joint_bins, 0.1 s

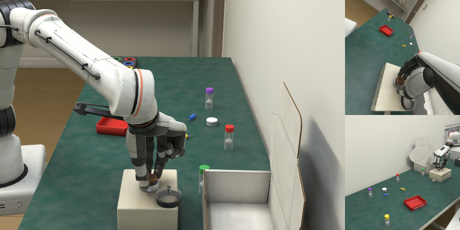R joints 55 27 76 -5 118 -159, 458 -356 904, 2 4 -100, 47 88 4, 28, tips 21 41 176, 33 89 178, 8 91 178, -14 57 91, -30 56 82. Torso joints 329. Camera 338 -1325 1472, 16 90 -40, 99 -17 1

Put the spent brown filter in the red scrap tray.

128 126 128 127 131 127 22 128 128 128 128 128 128 128 128 128 128 128 127 128 128 127 128
